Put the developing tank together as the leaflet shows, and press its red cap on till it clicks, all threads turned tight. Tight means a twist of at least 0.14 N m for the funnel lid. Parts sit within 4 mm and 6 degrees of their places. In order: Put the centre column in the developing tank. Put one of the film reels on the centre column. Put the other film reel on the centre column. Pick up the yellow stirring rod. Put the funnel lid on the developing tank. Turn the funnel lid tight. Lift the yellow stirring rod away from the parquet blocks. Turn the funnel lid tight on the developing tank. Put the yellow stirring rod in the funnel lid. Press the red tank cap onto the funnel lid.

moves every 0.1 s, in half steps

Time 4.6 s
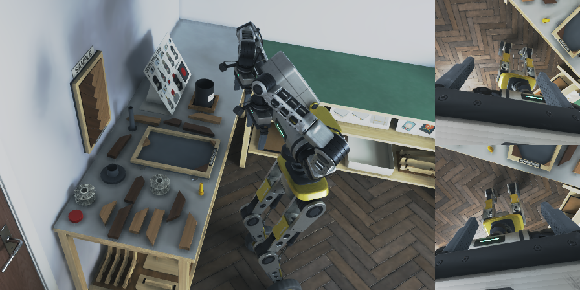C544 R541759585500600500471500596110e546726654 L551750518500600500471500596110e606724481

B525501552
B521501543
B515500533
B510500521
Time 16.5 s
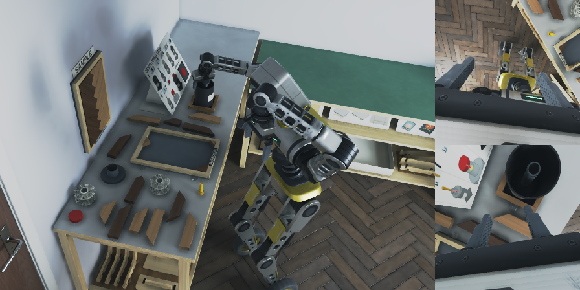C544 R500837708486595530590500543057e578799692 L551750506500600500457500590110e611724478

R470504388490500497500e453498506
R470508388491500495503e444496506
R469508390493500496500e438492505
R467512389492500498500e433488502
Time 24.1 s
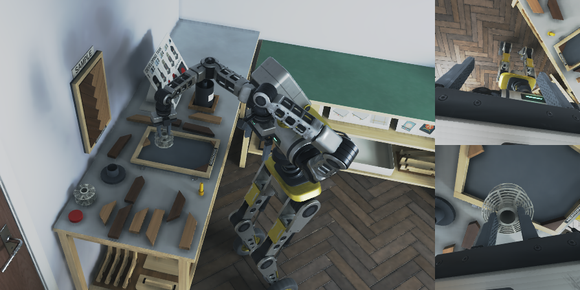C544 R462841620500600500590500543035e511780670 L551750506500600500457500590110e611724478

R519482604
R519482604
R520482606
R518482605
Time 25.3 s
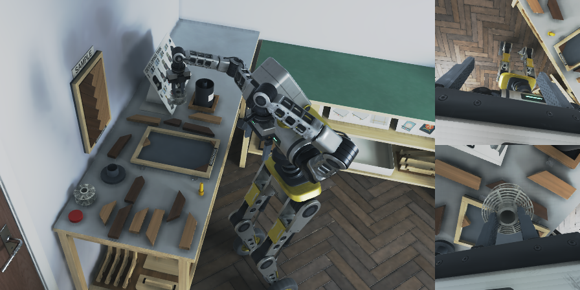C544 R474829688500600499590500543035e544791691 L551750506500600500457500590110e611724478

R519482604
R519482599
R513486580
R508490557
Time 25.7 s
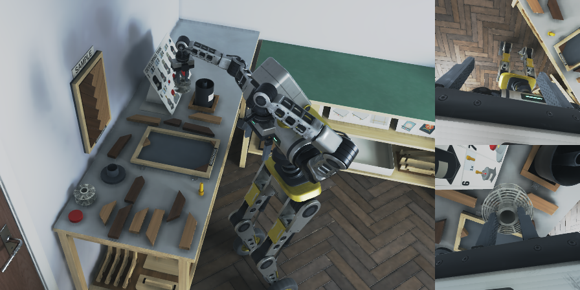C544 R478826707500600499590500543035e545791691 L551750506500600500457500590110e611724478

R503494529
hold
R500498500502500501500
hold
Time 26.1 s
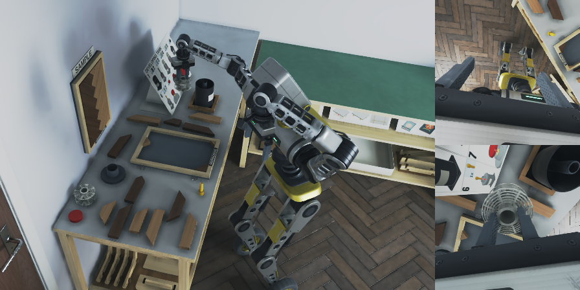C544 R478825709500600500590500543035e545791691 L551750506500600500457500590110e611724478

R500500500
R503502504
R523502520
R547502539
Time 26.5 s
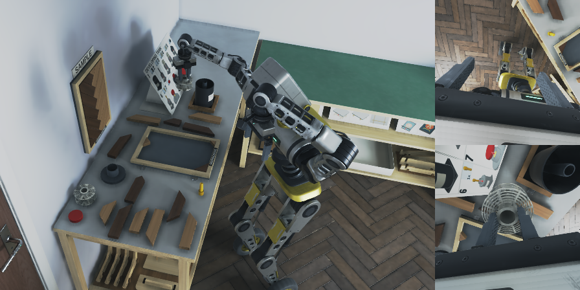C544 R481825712500600500590500543035e547791692 L551750506500600500457500590110e611724478

R570504556e555502512
R582504567e566486513
R586502572e569472510
R584502568e564464508
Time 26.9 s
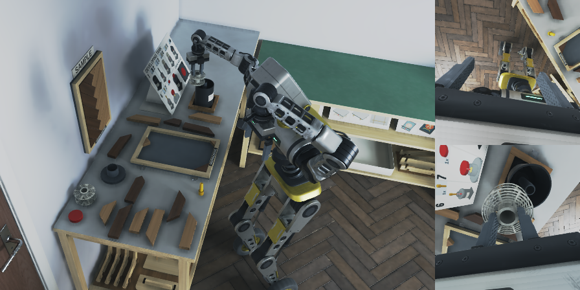C544 R499826726500600500590500543035e560789694 L551750506500600500457500590110e611724478

R568502555e550468504
R549502540e532474499
R524510522
R510518507
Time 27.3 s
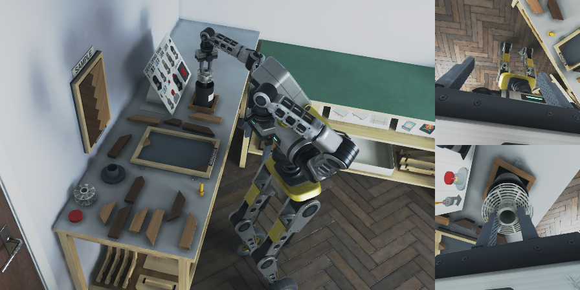C544 R507828733500600500590500543035e567784695 L551750506500600500457500590110e611723478

R502522501
R500522500
R498522499
R498518499
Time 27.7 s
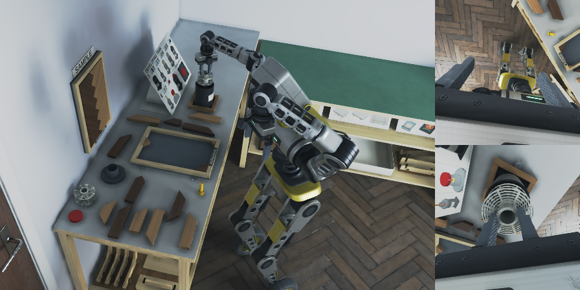C544 R507832733500600500590500543035e568785695 L551750506500600500457500590110e611723478

R500512500
hold
hold
R497512501
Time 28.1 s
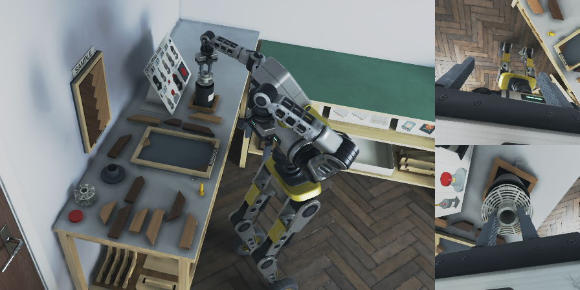C544 R507832733499600500590501543035e568785695 L552750506500600500457500590110e611723478

R496512503
R496512500
R499508497
R506498494
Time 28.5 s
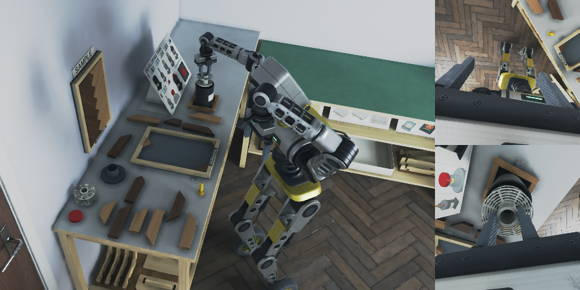C544 R507834733500600500590500543034e568785695 L551750506500600500457500590110e611723478

R508496498
R505498503
R503500506
R499500506
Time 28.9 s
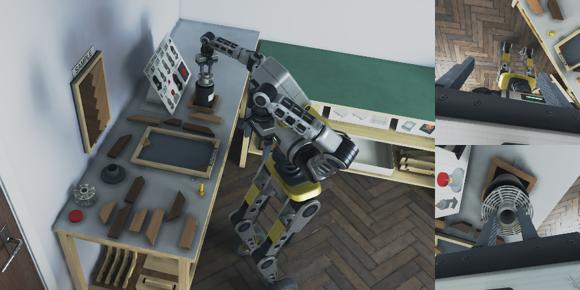C544 R508833734500600500590500543034e569785695 L551750506500600500457500590110e611723478

R495500504
R493500501
R495500497
R499500497
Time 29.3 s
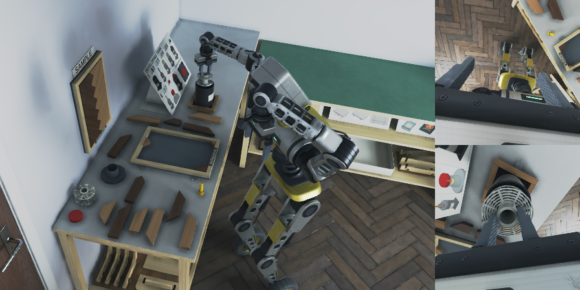C544 R507833734500600500590500543034e567785695 L551750506500600500457500590110e611723478

R504500497
hold
hold
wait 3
R501500498
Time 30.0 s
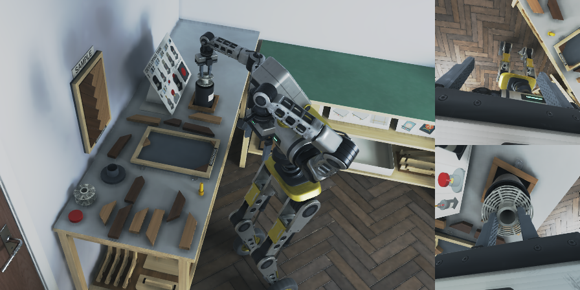C544 R507833733500600500590500543034e568785695 L551750506500600500457500590110e611723478

hold
hold
hold
R500518500
R500538500
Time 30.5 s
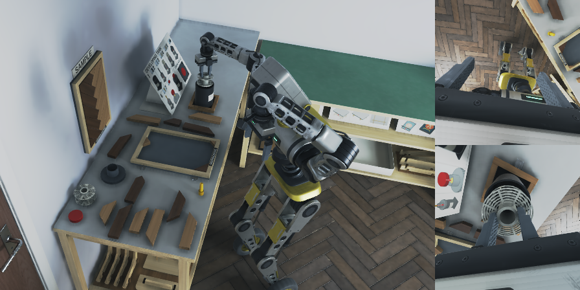C544 R507835733500600500590500543034e568785695 L551750506500600500457500590110e611723478

R500556500e503520499
R500570500e500524500
R500580500e496524500
R500584500e494526499
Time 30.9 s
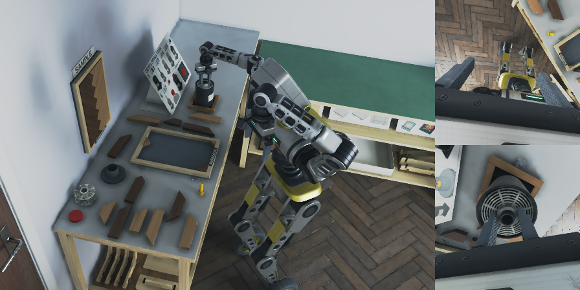C544 R508849733500600500590500543034e568790695 L551750506500600500457500590110e611724478

R500572500
R500558500
R500540500
R500530500
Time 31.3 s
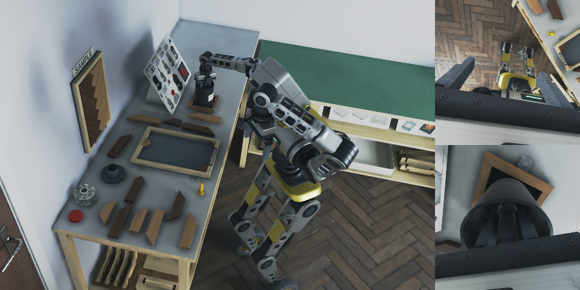C544 R507862733500600500590500543034e566793694 L551750506500600500457500590110e611724478

R500516500
hold
hold
R500500500500500500510
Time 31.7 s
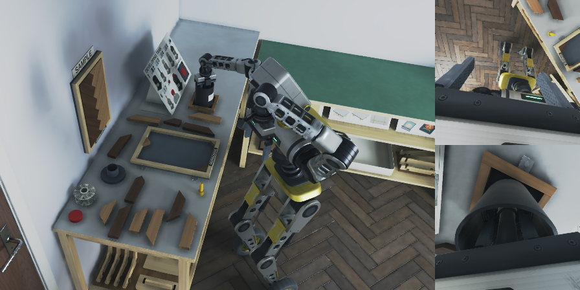C544 R507864733500600500590500543034e566794694 L551750506500600500457500590110e611724478

hold
hold
hold
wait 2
R501494498
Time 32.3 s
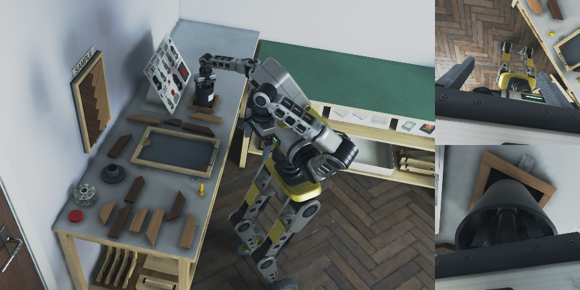C544 R507864733500600500590500543044e566794694 L551750506500600500457500590110e611724478

R501470498
R502440501
R502412501e510476503
R500396500500504500500e508476502
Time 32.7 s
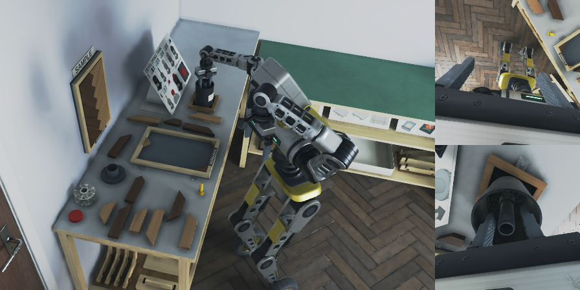C544 R508850733500600500590500543044e568790695 L551750506500600500457500590110e611724478

R500396500500524500500e507480499
R500408500501548503503
R499442502500576504500
R499474502499596506500
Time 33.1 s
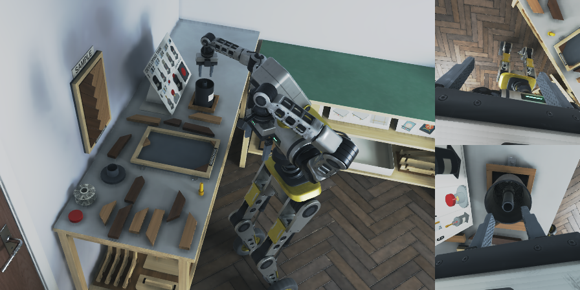C544 R507834733497600501600503502047e570786695 L551750506500600500457500590110e611724478

R497490501498604508500e513508498
R497492501497606510500
R497490501495608509500
R497490501494606511503e509504500
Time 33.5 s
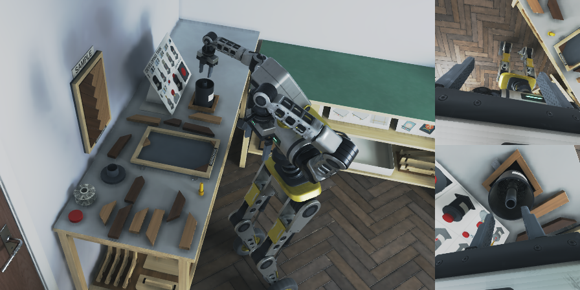C544 R507832733492600503572507431047e572786694 L551750506500600500457500590110e611724478

R498492499493606510500e513508498
R499492502492606511505e513512498
R499492502490606510500
R499492502489606512506
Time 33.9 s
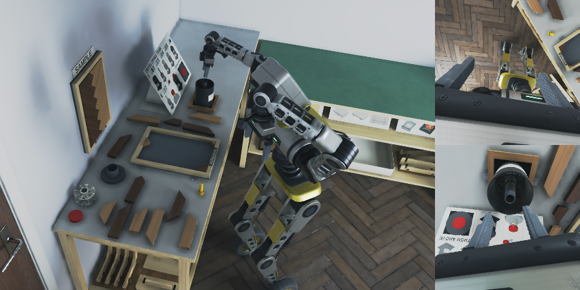C544 R507830734487599505502505400053e574788694 L551750506500600500457500590110e611724478

R498490499486606513500e510510499
R498490499486606513500
R497492501484604512500
R499492502483604514503e507508499
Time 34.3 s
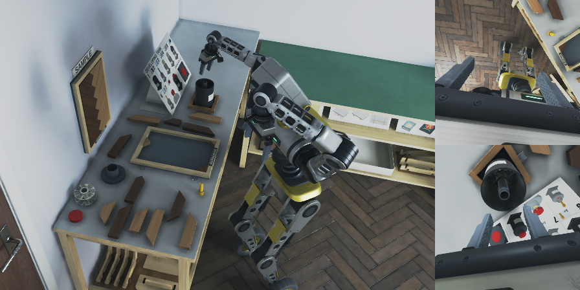C544 R506828734482598506432492427056e576789694 L551750506500600500457500590110e611724478

R497492501481604515500e508512498
R497492501481604515500e508512498
R497490501479604514500e509512496
R500490500478604515503e508512498
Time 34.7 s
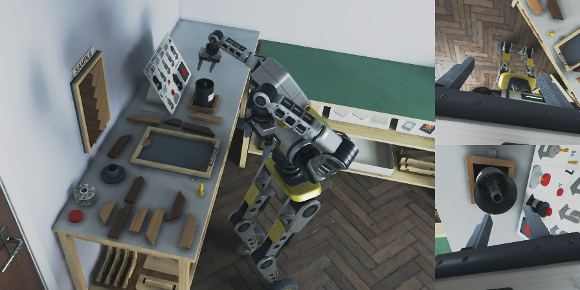C544 R506826734477597508403477497059e578792693 L551750506500600500457500590110e611724478

R499492502475604516500e509514496
R497492501475602516500e505510498
R497490501473602517500e504514497
R498490499473602517503
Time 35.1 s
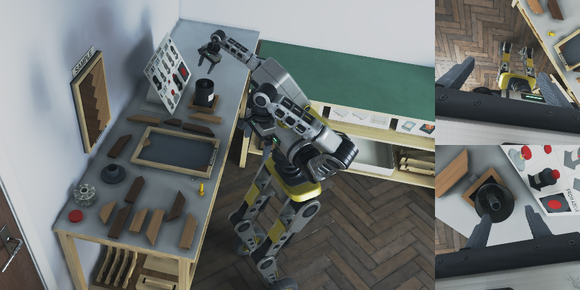C544 R505824734472595510432473568062e579795693 L551750506500600500457500590110e611724478

R499492502470602518500
R499492502470600518500e504514497
R497490501470600518500e502518496
R498490499470594518500e499518497
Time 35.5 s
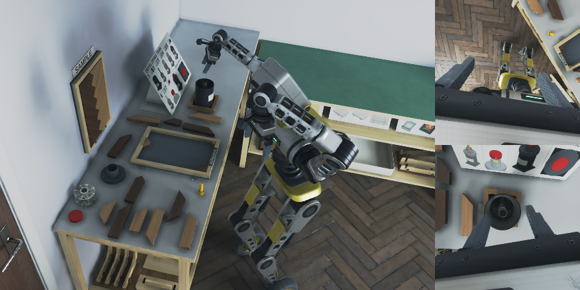C544 R505822734467594512499487599062e580798692 L551750506500600500457500590110e611724478

R498494499474576515500
R500496500480556512503
R500498500490530506500
R500498500496510503500
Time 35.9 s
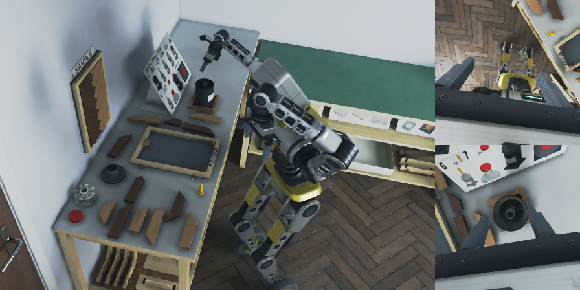C544 R505821734465593513534500594065e580799692 L551750506500600500457500590110e611724478

hold
hold
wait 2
B501500504
B505500515
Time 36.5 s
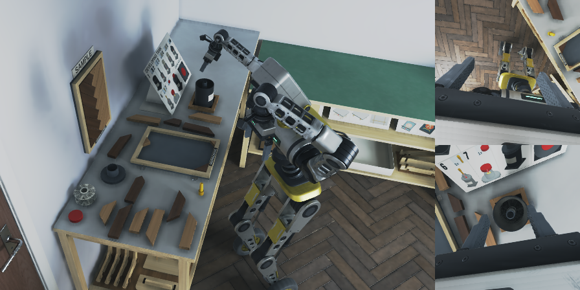C544 R504821734464593512533500594065e580800692 L552750506500600500456500590110e611724478

B511500532
R495500497 B516501548
L498502496 B520501559
R497500498 B523501566
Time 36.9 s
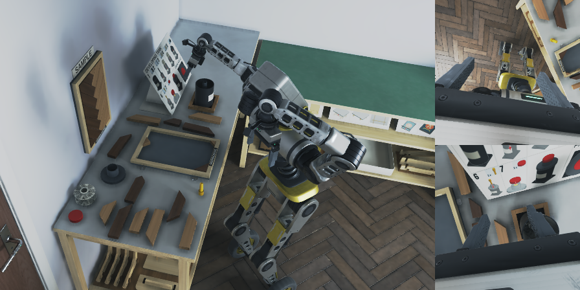C544 R479821717463593508521500598065e560799685 L555750497500600500445500584110e618724477

L503500500 B524501570
R498500499 B523502568
B520502562
B517501551
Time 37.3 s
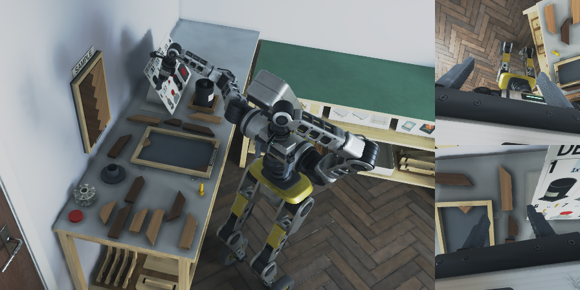C544 R445821684462593501501500600065e530799670 L564750484500600500430500571110e630724477

R503500503 B512500537
L498498501 B507500520
R503500503
R504500505 L500500503
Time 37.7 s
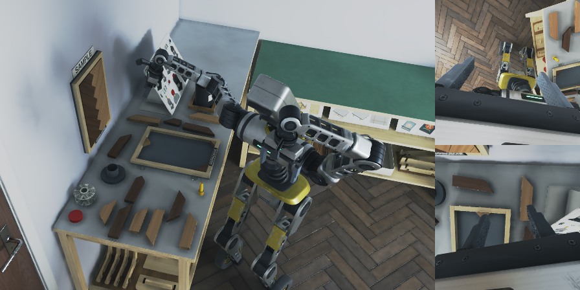C544 R434821671463593498494500600065e520799662 L567750480500600500425500566110e633724478

R502500503
hold
hold
hold
hold
